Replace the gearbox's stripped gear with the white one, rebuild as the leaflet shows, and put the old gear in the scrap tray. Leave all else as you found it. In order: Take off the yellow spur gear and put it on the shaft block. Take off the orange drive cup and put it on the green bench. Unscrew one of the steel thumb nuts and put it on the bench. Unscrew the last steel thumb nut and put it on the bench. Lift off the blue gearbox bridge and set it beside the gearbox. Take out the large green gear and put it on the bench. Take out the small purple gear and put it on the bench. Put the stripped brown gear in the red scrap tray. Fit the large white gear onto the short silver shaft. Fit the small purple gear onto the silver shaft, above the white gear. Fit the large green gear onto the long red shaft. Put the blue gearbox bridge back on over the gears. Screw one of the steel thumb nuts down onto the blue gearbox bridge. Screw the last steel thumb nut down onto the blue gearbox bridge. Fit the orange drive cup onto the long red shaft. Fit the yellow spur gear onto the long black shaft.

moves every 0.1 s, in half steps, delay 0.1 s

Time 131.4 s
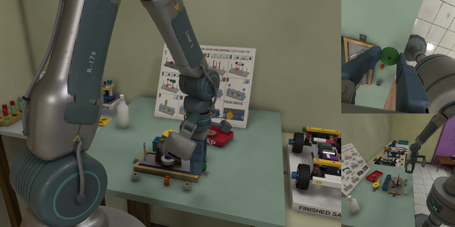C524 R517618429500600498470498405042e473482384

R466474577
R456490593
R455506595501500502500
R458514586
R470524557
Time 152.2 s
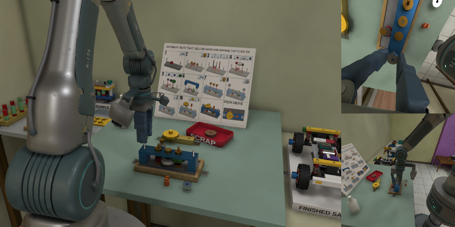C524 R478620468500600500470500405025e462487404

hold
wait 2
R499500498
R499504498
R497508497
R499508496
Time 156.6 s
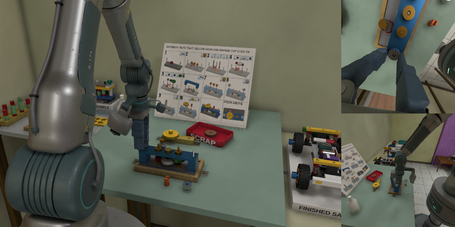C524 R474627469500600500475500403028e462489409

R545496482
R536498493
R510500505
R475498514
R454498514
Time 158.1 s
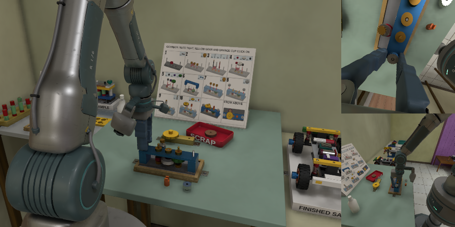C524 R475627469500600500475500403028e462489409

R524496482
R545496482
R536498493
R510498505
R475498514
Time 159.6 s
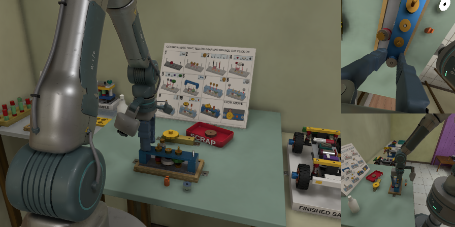C524 R478627468500600500475500403028e463489409

R488498489
R526498481
R545498482
R536498493
R514498504
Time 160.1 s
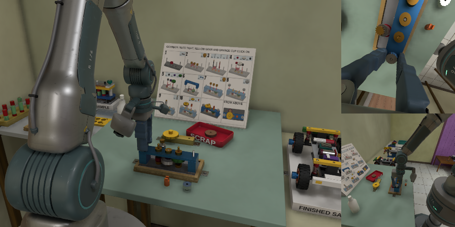C524 R480627467500600500475500403028e465489408

R501498507
hold
hold
R496498501
R475498508
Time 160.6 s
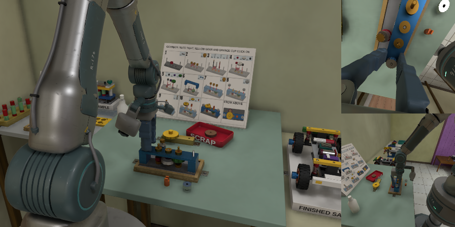C524 R481627468500600500475500403028e465489409

R454498511
R460498503
R484496490
R521496482
R545496482
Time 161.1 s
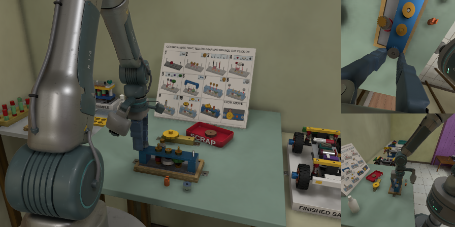C524 R475627468500600500475500403028e463489408

R537498491
R512498505
R478498514
R454498514
R460498503
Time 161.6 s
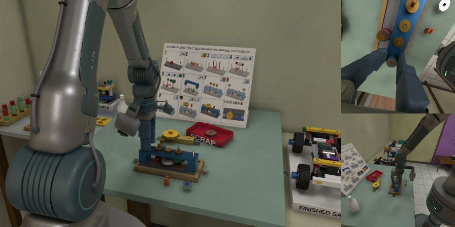C524 R478627468500600500475500403028e463489409

R484498490
R520498480
R545498482
R537498491
R512498505
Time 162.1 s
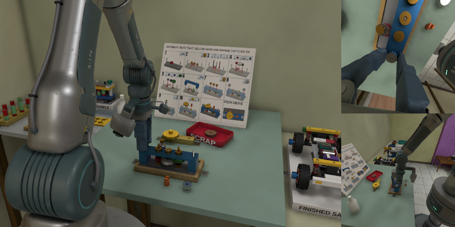C524 R480627467500600500475500403028e465489408

R478498514
R454498514
R460498503
R484498490
R521498482
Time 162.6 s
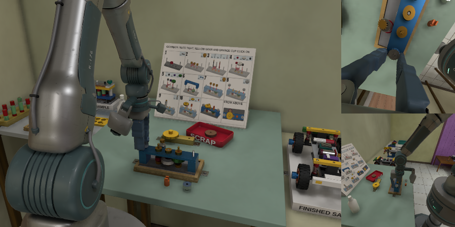C524 R474627469500600500475500403028e462489409

R545498482
R537498491
R512498505
R478498514
R454498514
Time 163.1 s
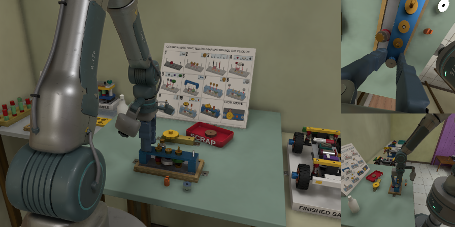C524 R481627468500600500475500403028e464489409

R460498503
R485498489
R521498482
R545496482
R537498491
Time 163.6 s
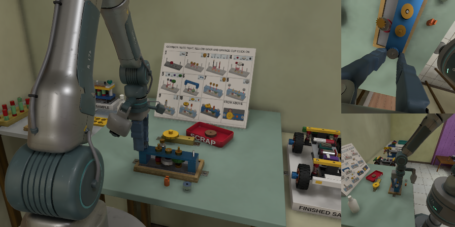C524 R477627467500600500475500403028e464489408

R514498504
R478498514
R454498514
R460498503
R484498490
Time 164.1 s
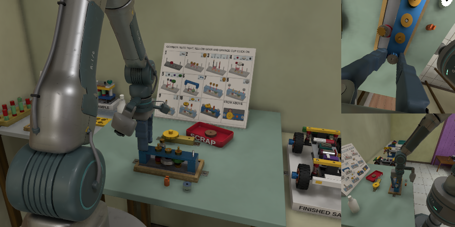C524 R476627469500600500475500403028e462489409

R521498482
R545498482
R537498491
R514498504
R478498514
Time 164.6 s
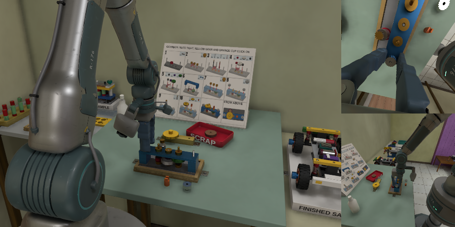C524 R481627467500600500475500403028e465489409

R454498514
R459498504
R484498490
R520498480
R544498481
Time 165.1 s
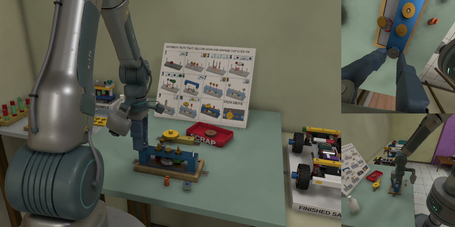C524 R475627468500600500475500403029e463489408

R537498491
R514498504
R479498513
R454498514
R459498504
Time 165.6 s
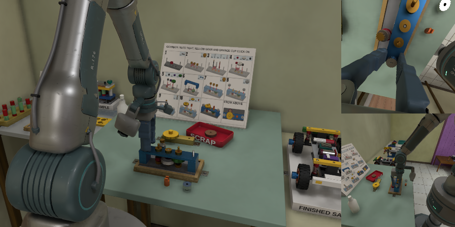C524 R478627468500600500475500403028e463489409

R484498490
R521498482
R545496482
R539498490
R514498504
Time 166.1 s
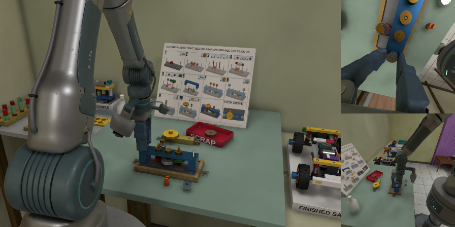C524 R480627467500600500475500403028e465489408

R479498513
R454498514
R459498504
R479498491
R495498488
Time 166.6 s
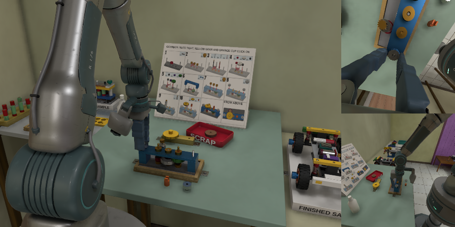C524 R474628469501600500475500403028e462489409

hold
hold
hold
R525498489
R547498484
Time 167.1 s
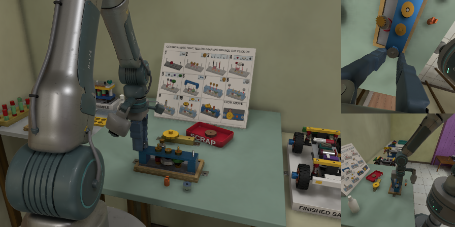C524 R476627468500600500475500403028e463489408

R540498492
R515498503
R479498513
R454498514
R459498504
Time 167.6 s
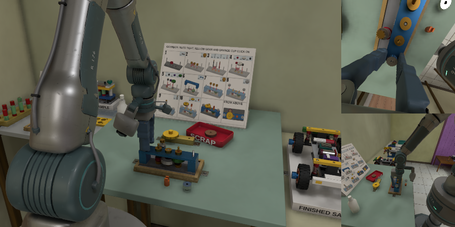C524 R477627469500600500475500403028e463489409

R484498490
R521498482
R545498482
R537500491
R514498504
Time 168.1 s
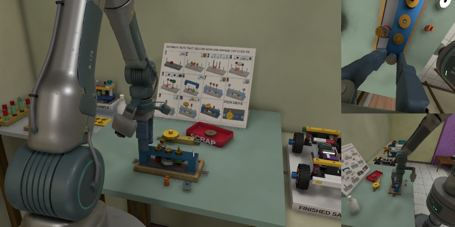C524 R481628467500600500475500403028e465489408

R479498513
R455498512
R459498504
R484498490
R521498482
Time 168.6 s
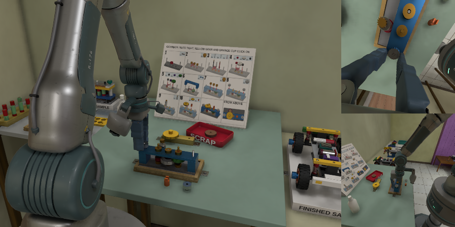C524 R474628468500600500475500403028e462489409

R545496482
R537498491
R514498504
R478498514
R454498514
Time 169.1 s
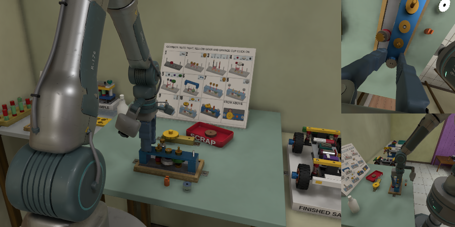C524 R480628468500600500475500403028e464489409

R459498504
R481498490
R510498484500492500500
R525498486500484500494
R522498494500480500500
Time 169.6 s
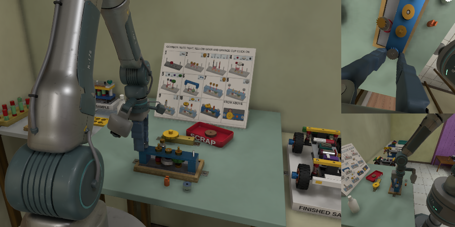C524 R477628468500600500481500402028e463489408

R511498501500480500500
R507498499500488500493
R504498499500496500500
hold
hold
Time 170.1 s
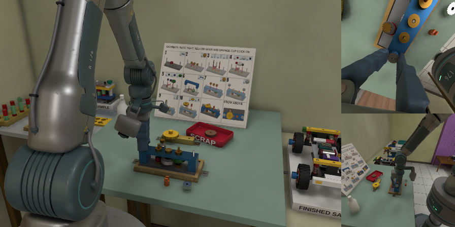C524 R478628468500600500490500400024e464489409

R503498497500508500500
R502498499500522500500
R499498498500534500500
R499498498502540499500
R497498500502542499500
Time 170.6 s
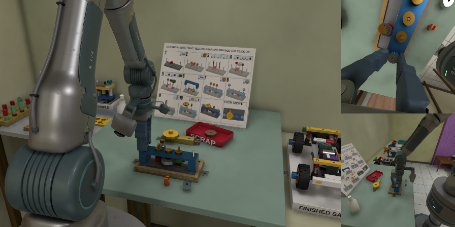C524 R478628468500600500471500404024e463489409

R496498498500542500500
R496498498501532502500
R499498498501516502504
hold
hold
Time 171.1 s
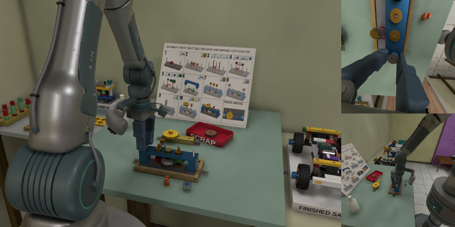C524 R477628469500600500451500413024e463489409

hold
hold
hold
R500498497500502500510
R500498497500502500506
hold
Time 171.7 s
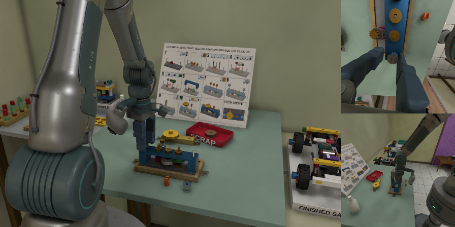C524 R477628468500600500451500413034e463489409

hold
R499488498
R497470497
R499448493
R505432488502498499500
